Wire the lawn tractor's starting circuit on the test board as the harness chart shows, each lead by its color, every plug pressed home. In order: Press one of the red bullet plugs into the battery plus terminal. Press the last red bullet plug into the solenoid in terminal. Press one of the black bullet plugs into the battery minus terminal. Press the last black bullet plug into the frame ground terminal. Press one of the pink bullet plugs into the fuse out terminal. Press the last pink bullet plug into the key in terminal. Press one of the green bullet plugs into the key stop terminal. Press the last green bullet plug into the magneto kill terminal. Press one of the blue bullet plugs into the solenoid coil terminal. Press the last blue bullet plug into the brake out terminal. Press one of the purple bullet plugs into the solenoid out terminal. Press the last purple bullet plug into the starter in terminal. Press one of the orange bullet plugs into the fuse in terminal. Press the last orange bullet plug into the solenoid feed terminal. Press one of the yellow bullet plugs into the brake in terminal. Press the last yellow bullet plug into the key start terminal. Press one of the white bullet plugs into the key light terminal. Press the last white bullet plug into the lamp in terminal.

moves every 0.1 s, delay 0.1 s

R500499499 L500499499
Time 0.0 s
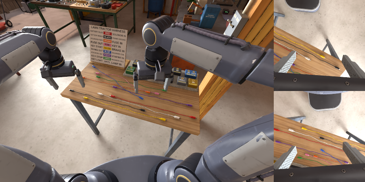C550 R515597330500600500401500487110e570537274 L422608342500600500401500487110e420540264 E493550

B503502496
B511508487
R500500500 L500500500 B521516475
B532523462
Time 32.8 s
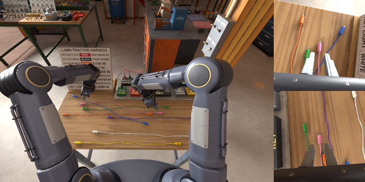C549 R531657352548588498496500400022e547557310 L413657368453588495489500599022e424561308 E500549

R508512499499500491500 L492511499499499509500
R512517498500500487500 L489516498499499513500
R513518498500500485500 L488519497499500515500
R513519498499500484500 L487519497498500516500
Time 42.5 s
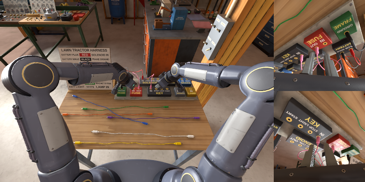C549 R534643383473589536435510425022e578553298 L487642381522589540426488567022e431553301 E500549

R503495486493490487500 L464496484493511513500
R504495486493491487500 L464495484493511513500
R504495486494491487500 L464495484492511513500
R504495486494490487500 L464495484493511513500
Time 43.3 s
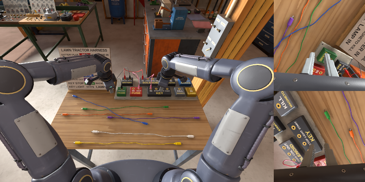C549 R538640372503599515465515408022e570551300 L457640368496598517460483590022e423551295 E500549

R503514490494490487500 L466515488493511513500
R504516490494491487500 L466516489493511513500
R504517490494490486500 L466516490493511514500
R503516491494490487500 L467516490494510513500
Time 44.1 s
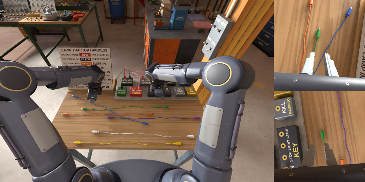C549 R541653364539592503497504400022e557557310 L427654359461592503497495600022e422554299 E500549

R502508495497494493500 L482508494497506507500
R502505496499497496500 L490504496498504505500
hold
hold
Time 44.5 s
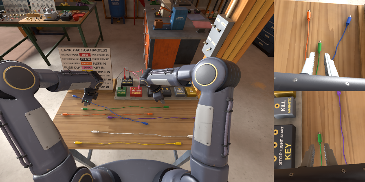C549 R542657363547588503505500400022e554558312 L420657357453588502505500600022e422555300 E500549

R500499499500500500500
hold
L500500499
hold
R501500499
hold
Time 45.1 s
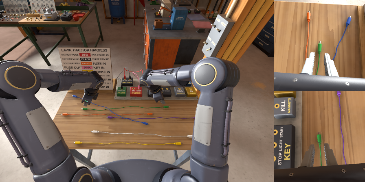C549 R542657363547588503505500400022e554558312 L420657357453588502505500600022e422555300 E500549

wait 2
R504504500500500497500 L498503499500500503500
R507508500500500493500 L494509499501500507500
R510514500500500488500 L490515500501500511500
R513518500501500485500 L487518501501499514500
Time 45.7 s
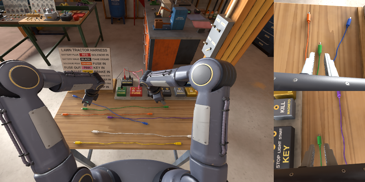C549 R544660363553585503505500400022e550561315 L418660357447585503505500600022e425558304 E500549

R514520500501499484500 L487519501501499516500
R513518500501499485500 L488518500501500516500
R509517499501500488500 L492517499501500513500
R505516499501500491500 L496516499501500509500e510519518
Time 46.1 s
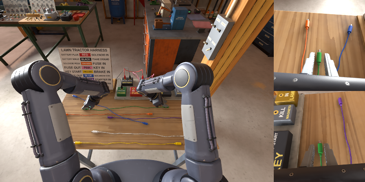C549 R550668363571570504505500400022e540570320 L413668357429571503504500600022e432566314 E500549

R502512499500500494500 L498512500501500506500
R501508499500500496500 L500508499500500504500
L501503499500500502500
R500501499
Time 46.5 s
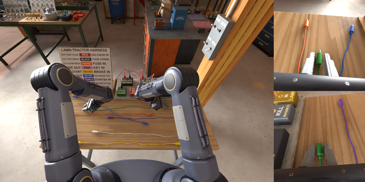C549 R550673363577564504505500400022e536574322 L412673357424564503504500600022e434570318 E500549

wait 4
L501499499
hold
hold
L501500499
hold
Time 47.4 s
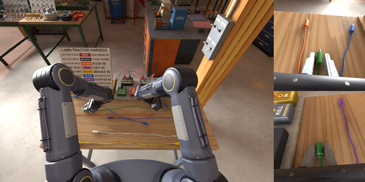C549 R550673363576564504505500400022e536574322 L412673358424564503504500600022e434570318 E500549

R501499499500500500478 L501499499500500500478
hold
hold
R500500499
hold
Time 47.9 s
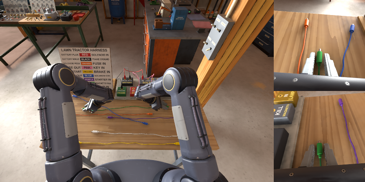C549 R550673363576564504505500400018e536574322 L412673358424564503504500600012e434570318 E500549

hold
hold
hold
R500493499501501502500 L500493499502498499500
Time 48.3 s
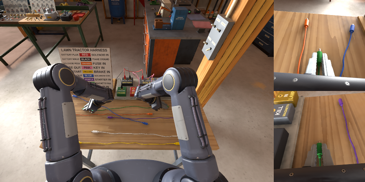C549 R550673363577564504505500400011e536574322 L412673358424564503504500600011e434570318 E500549

R501486499502502504500 L502486500503497497500
R503477500504504507500 L510477501505494493500
R505472502506506510500 L518471502508492491500
R508470504507507512500 L529469505510491489500
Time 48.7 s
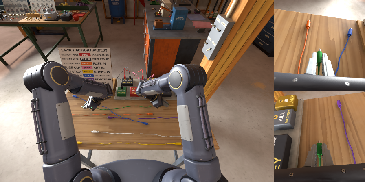C549 R551665364570572504499506400011e543566318 L416665358430571502495492600011e432563312 E500549

R510471506507508513500 L537471506510490488500
R511473507507508513500 L541473508509489488500
R511472508508508514500 L543472509510489488500
R511472507508508514500 L543472508511489488500
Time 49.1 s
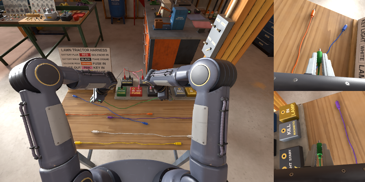C549 R555652367554584505485515402011e555557310 L433652362443582504477479595011e434557306 E500549

R510473507508508513500 L542472507510489488500
R510472508508508513500 L543472509510489487500e503494494
R510472508507508513500 L542473509510489487500e503495496
R509472509508508514500 L543472510511489487500e506495495
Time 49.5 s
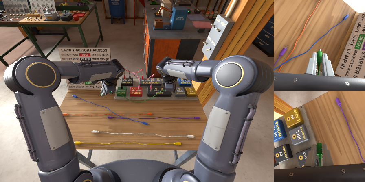C549 R560641371538592509470521407011e565551301 L452641367458590509457471586011e436553303 E500549

R510473509508508514500 L544473510511489488500e509496496
R510479509508508513500 L544479510510490488500
R510485511508508514500 L545485512510490488500
R510493513507508514500 L546493514510490488500
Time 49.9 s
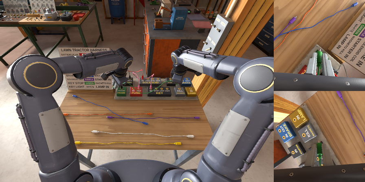C549 R564631376519597517454524415011e573548295 L471631372473594518439468572011e441552303 E500549

R511498513507507513500 L547498515511489487500
R510500514508508513500 L549500516511489487500
R510500514509508514500 L550499516511489487500
R511501514508508514500 L548500516511490488500
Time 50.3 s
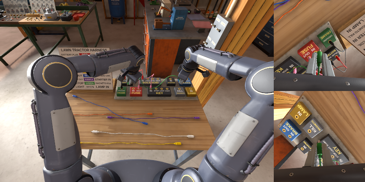C549 R568631382502596526440522423011e579550293 L492631379486594530422471556011e449554306 E500549

R511500514508508514500 L549500517511490487500
R510500514508508513500 L549499516511490487500
R510499515508508513500 L548499516511489487500
R511499515508508514500 L548499516511489487500e528512507
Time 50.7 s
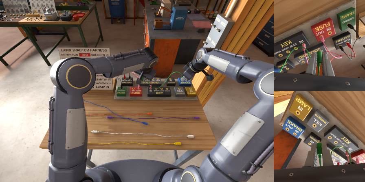C549 R573632389486591538427516434011e585552292 L514631387497590543410479538011e461558309 E500549

R511501514508507514500 L546500516511490488500e528513507
R509506512508508513500 L541506515511490488500
R506514510507508512500 L532514512510490488500
R503527506507507511500 L520528508509491489500
